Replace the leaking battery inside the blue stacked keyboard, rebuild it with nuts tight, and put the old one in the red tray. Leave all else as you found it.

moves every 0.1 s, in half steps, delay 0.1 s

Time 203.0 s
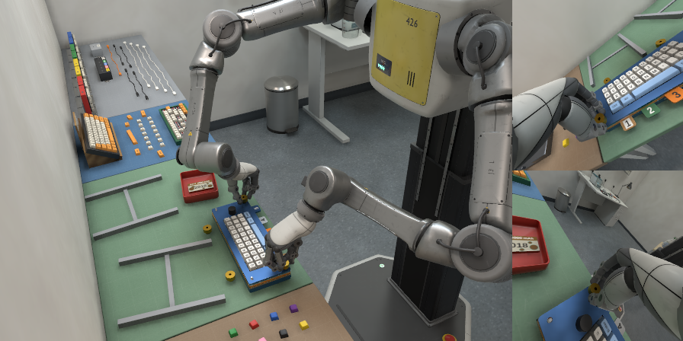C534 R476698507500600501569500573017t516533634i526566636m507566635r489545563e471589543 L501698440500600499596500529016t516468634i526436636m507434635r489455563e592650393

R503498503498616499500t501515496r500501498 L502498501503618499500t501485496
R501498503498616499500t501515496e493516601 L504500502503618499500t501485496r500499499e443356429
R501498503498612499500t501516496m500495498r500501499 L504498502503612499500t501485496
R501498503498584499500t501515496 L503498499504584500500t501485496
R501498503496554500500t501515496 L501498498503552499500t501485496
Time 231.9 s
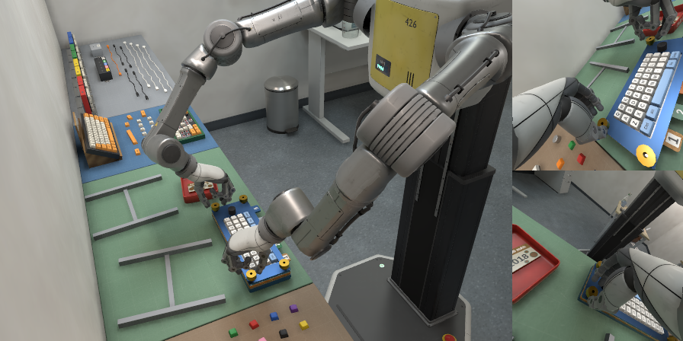C534 R455695500500600498591501542030t515528635i525574635m506574635r489544571e472595543 L480694433499600503600501492030t515472634i526426635m507426635r489456571e544577387

R504496495504382502500 L512502498496384498500e482572523
R501498498502384501500 L510500502496384498500e462560545
R500500500502388501500 L504500506496390498500e452548558
R501510503500414500500e505482483 L503512508496414498500
R504518500500444500500e502512494 L504520506496444498500
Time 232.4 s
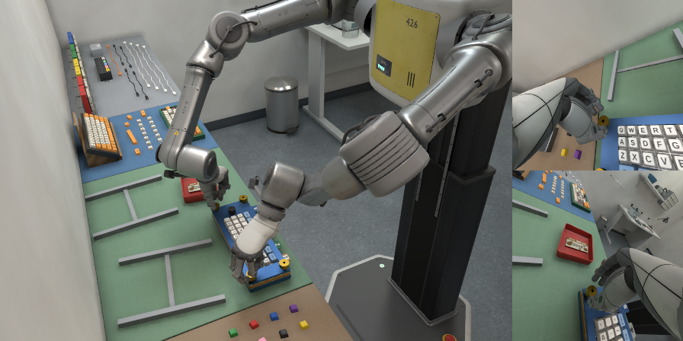C534 R456695499500600500512500599030t515528635i525574635m506574635r489544571e475585530 L481694432499600502560499580030t515472634i526426635m507426635r489456571e539592393

R504516500500472500500e501520503 L503516503496474498500
R503506499
hold
L504498502
Rt501503500i500498500m500498500 Lt500499500i500501500m500502500
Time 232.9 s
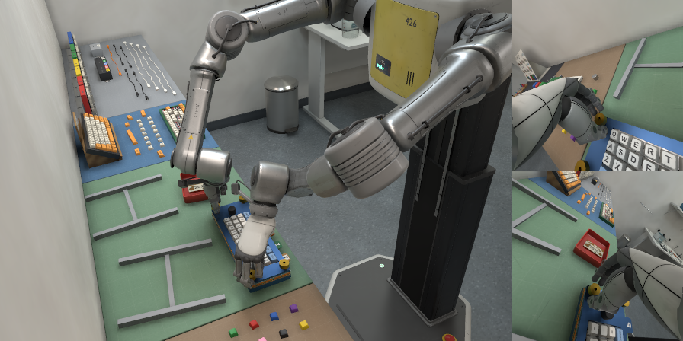C534 R456698499501600500486500599030t515528635i525574635m506574635r489544571e475586531 L481698432500600500537500593030t515472634i526426635m507426635r489456571e536597399

R502498501499502502500t501507500i500495500m500495500 Lt501496500i500504500m500505500
Rm500495500
Rt501506500i500495500m500495500 L502498501500502500500t501496500i500504500m500505500
R501498503500502500500t500500499i500495500m500495500 Lt500497500i500504500m500505500
R503498503500504500500i500499500m500495500 L502498501500502500500t500502500i500504500m500505500
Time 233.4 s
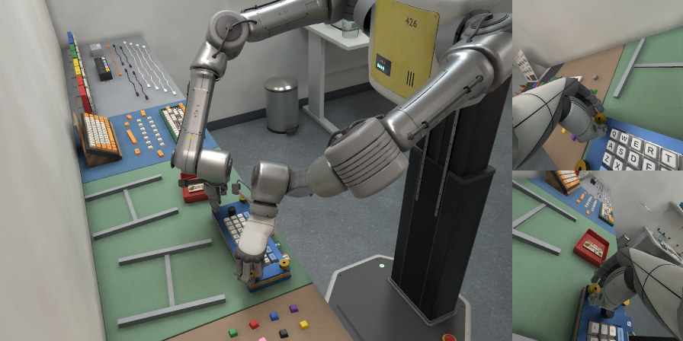C534 R456698499500600500487500599020t515532635i525569636m506569636r489544571e475586530 L481698433500600500538500592021t515469634i526430635m507431635r489456571e536597398

Rt501505499i500498499m500499499 L501498503500502500500i500504500m499500500
R502498501500502500500t501512498i500497499m500499499r500500499 L501498503500504500500t500499500i499500500m500501499
R502498501500502500500t502517496i499494498m500496498r500500497 Lt501493499i499502499m500504498r500500499
R501498503500506500500t502518495i499492498m500493497 L502498501500506500500t501488497i499504498m500507497r500500497
R500498504500512500500t502517495r500500497 L502498501500512500500t501490498m500506498
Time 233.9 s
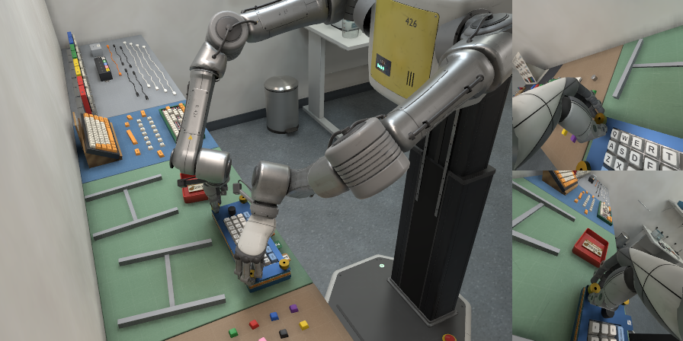C534 R456698499500600500489500599017t516534635i526568636m506567636r489544570e475586531 L481698432500600500540500591019t515469634i525433635m507433635r489456571e536596398

R500498504500530500500t502516495r500500497 L501498503500528500500t500491498r500500497
R501498503500550500500t502517495r500500497 L501498503499550502500t500491498r500500497e513480479
R501498503500580500500t502517495r500500497 L502496501499580502500t500491498r500500497
R503500503499604502500t502517495r500501497 L501496503500602500500t500490497m499506498r500500497e539466451
R503498503500616500500t502517495r500501497 L501498503500616500500t501489497i499505499r500499497e548462446
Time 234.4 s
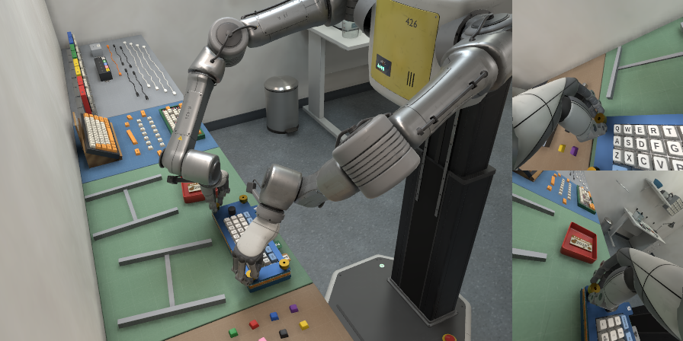C534 R456698499500600500524500597016t516534635i526567636m507566635r489544565e475592532 L481698432500600500569500572018t516468634i525434635m507434635r489456566e539593393

R502498505498618499500t502517495r500501497 L501498503502618501500t501487496m500507497r500499497
R502500505498618499500t502517495r500501498 L501496503502618501500t501486496r500499497e545478458
R502498505498618499500 L501496503502618501500t501486496
R502498505498618499500t502517495r499501499 L501496503500618500500t501486496r500499498
R504500506498618499500e488508603 L502496501500618500500t501486496r499498499
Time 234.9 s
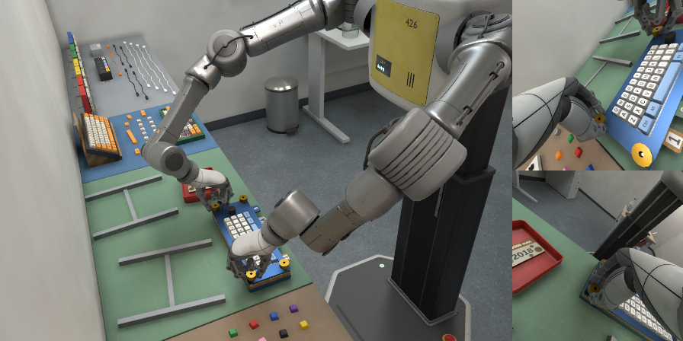C534 R455698499499600501596500529016t516534635i526567636m507566635r489546561e473603546 L481698433500600499598500478017t515468634i525435635m507435635r489455561e550586382

R504498506497618501500 L502498501503618499500t501486496
R505498504497618501500 L503498499503618499500t501486496
R505498504496618498500 L502498501501618498500t500486496
R505498504496618498500 L501498503500618500500t500487496
R505498504496618500500 L499498502501618498500t500487496
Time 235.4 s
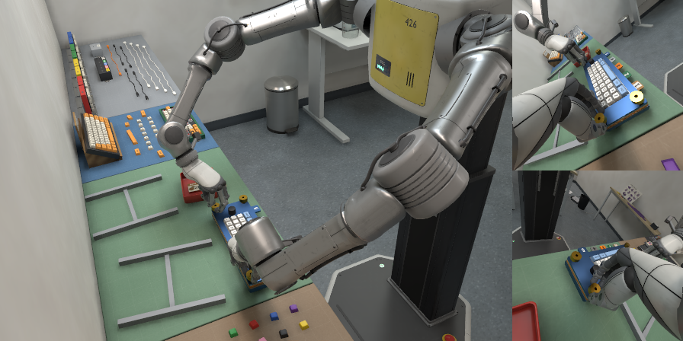C534 R455698499499600501574501433016t516534635i526566635m507566635r488546560e471601575 L481698433499600499530499404017t516467634i525434635m507434635r488453560e550595384

R506498502497618501500 L500498500501616498500t500487496
R506498500497620501500 L502498501498618499500t500487496
R508498497498618499500 L502498501498618499500t500487496
R509496495496618500500e477414419 L502498501498618499500t500487496
R504496495497618501500e486450425 L502498501498618499500t500487496
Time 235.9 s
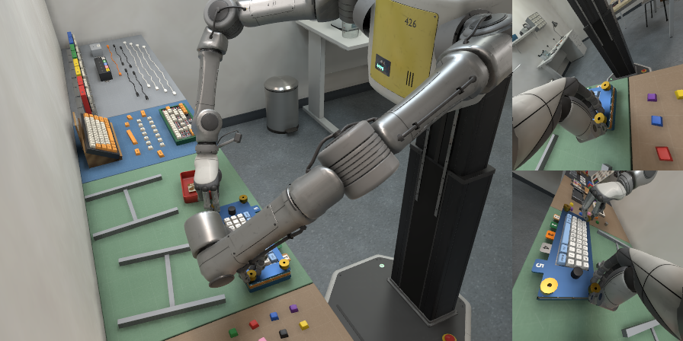C534 R455698499501600501479501402016t516534635i526566635m507566635r488546560e470588585 L481698433499600500433499426017t516467634i525434635m507434635r488453560e532601405

R503496497501620503500t503518495i499495498m500496498e495510455 L502496501498618499500t500487496
R504498500504618502500e501552472 L501496503496618498500t500487496
R506500502504618502500 L501498503496618498500t500487496e470474557
R506498500504618502500 L501498503498618499500t500487496
R504498500503618503500e504546422 L502498501500618500500t500487496e485458520
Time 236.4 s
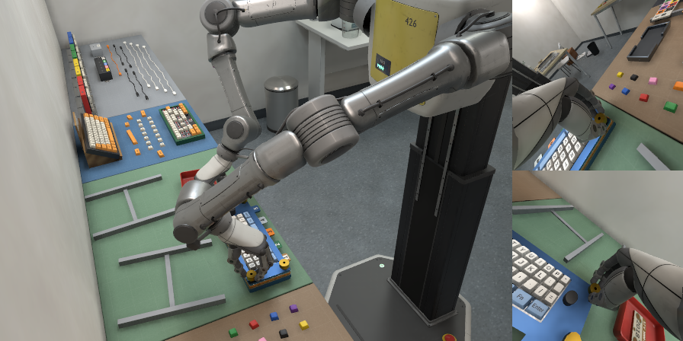C534 R455698500501600499405501469017t516534635i526566635m507566635r488546560e469589574 L481698433500600500402500520017t516467634i525434635m507434635r488453560e521596423

R504498500504610502500 L502498501499610502500t500487496
R504498500504572502500 L501496503497572501500t500487496
Lt500487497
R502498501501506503500t502516495i498492498m500493498 L501498503500504500500t500487496
Lt499489497
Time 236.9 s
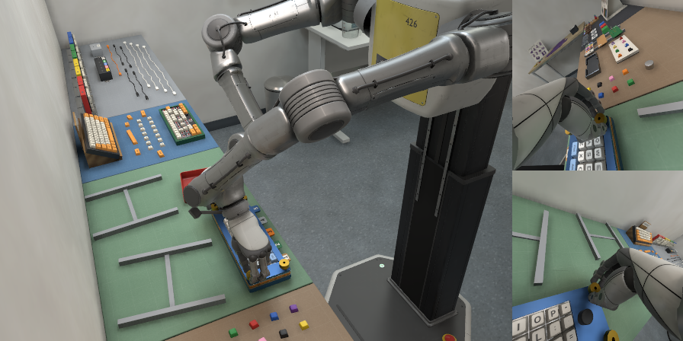C534 R456698499500600500408500540016t516534635i526567635m507567635r488546560e470597562 L481698432500600500441500581017t516467634i525434635m507434635r488453560e518586426

Lt500487496m499508497
Rt502512496i499494498m500495498 Lt500491498i500504499m499506498
R502498501500498500500t501504499i500498499m500498499 L502498501500498500500t500497499i500501499m500502499
Rt500499500i500501500m500501500 L502496501t500501500i500499500m501500500
R502496501500494500500 L502494501500494500500m501499500
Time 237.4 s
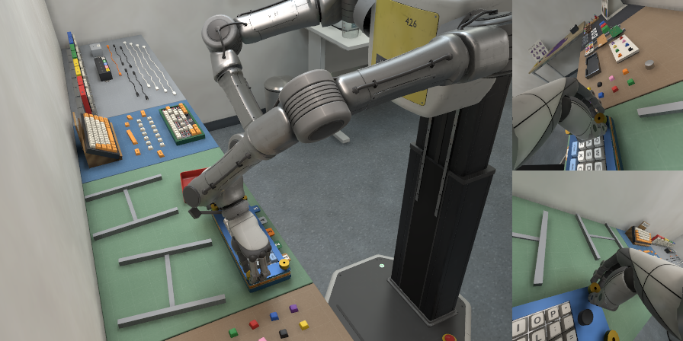C534 R456698499500600500408500540018t516533635i526568635m507567635r488546560e470597562 L481698433500600500441500580018t516468634i526433635m507433635r488453560e518586426

R502492501500490500500i500501500m500501500 L502492501500490500500t500501500i500499500
R502484501500478500500t500499500i500501500m500501500e495478511 L502484501500478500500t500501500m500499500
R502478501500462500500t500498500i500503500m500503500e494470519 L502478501500462500500t500503500i499497500m500498499
R502482501500430500500t499493500i500506500m500506500r500499503e494462541 L502482501500430500500i499496500m500497499
R502492501500402500500t499495500i499504500m500505500r501498506e496464561 L504494500500402500500i500496500m500495500r500501503
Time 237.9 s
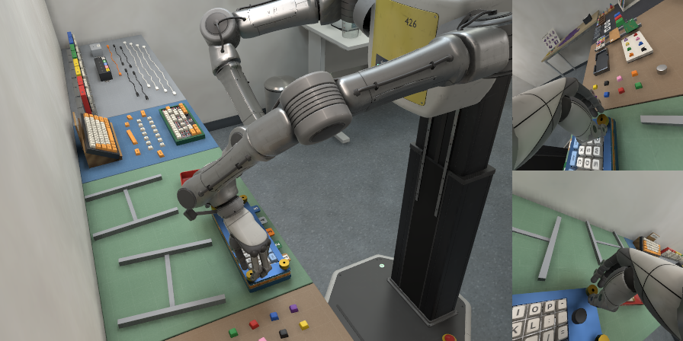C534 R456695499500600500402500520024t515531635i526571636m507570635r488546560e469593564 L481695433500600500425500566024t515470634i525430635m507430635r488453560e519587425

R502498501500388500500r501497507e499460571 L504500500502388501500t500501500r501503507
R504500502500384500500t500500499r500499506 L503500499502384501500m499498500r501503507
R503498499498384499500r500500505e506474565 L503500499502384501500i500499500r500502506
R504498502498384499500t500501500 L505500498502384501500r500501504
R504496502499382497500 L507500499502384501500t500501500r500500503
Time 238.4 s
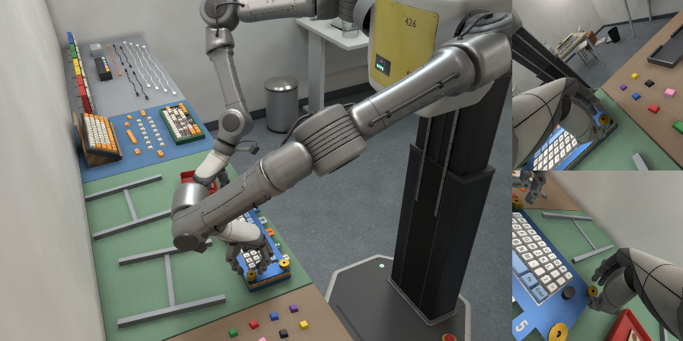C534 R455695499499600500430500429031t515527634i525574636m507574636r489544570e469584580 L481694433500600500404500473029t515471634i525427635m507426635r489457569e524599417

R503498503501382498500 L505500498502384501500
R500498504501384498500 L505498498502384501500
R500500504499384497500 L505498498501384503500
R501498503499384497500 L504498500501382503500
R502498501499384497500 L504498500503382503500e578486420
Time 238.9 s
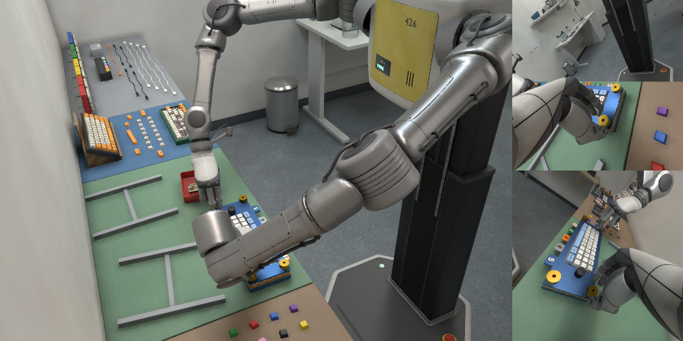C534 R456695500499600500526501403030t515528635i525574636m507574636r489544571e470588586 L481695433500600498473498404030t515472634i525426635m507426635r489456571e540601395

R501498498501384498500 L504498500503384503500
R502498496501384498500 L504498500503384503500
R503498499503384499500 L504498502503384503500
R503496499502384501500 L502498505501384503500
R503496499502384501500 L503496508502384501500
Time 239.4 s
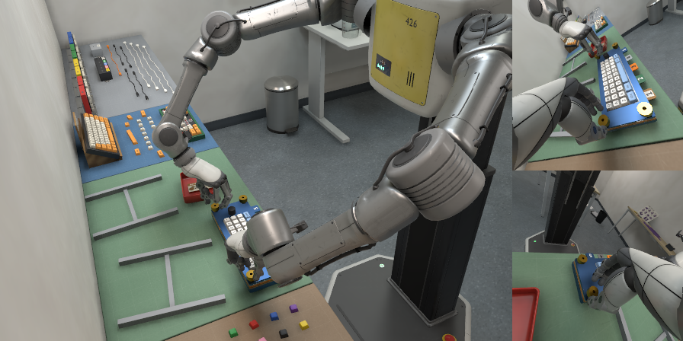C534 R456695500499600499596500472030t515528635i525574636m507574636r489544571e469595564 L481695432500600500569499427030t515472634i525426635m507426635r489456571e555592380

R503498499502384501500 L501494509501384503500e427422550
R502498501504384500500 L499494502498382504500e448472541
R503496499504382502500 L506500496497382501500e476530522
R503496497502382501500e519482428 L511502494496382498500e477552523
R505496498502384501500 L512502498497384497500e462550540
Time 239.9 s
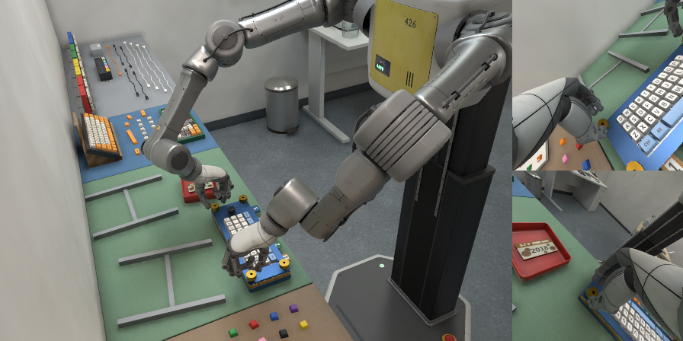C534 R455695500500600499574501568030t515528635i525574636m507574636r489544571e473594539 L480694433499600502597500522030t515472634i525426635m507426635r489456571e545580386

R503498499502384501500 L507500503496386498500e449542557
R502500501502388501500e509462467 L504500506496390498500e449542561
R502512501502412501500e505492483 L504512506496414498500
R503520499501444503500e505510489 L504520506496444498500
R503516499499474502500 L505516504496472498500
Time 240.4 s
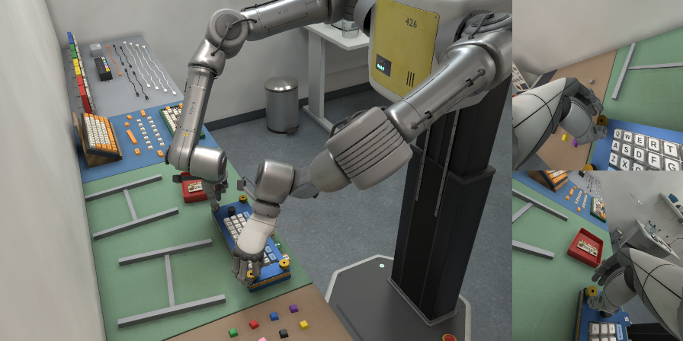C534 R455696500500600500493500600030t515528635i525574636m507574636r489544571e475585531 L481696432500600502544499590030t515472634i525426635m507426635r489456571e536591397

R503506499500490500500
L504500502
hold
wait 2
R504498502500502500500t501505500i500496500m500496500 L500498500t500498500i500503500m500503500
Rt501506500i500494500m500495500 L500498500500502500500t500497500i500504500m500505500
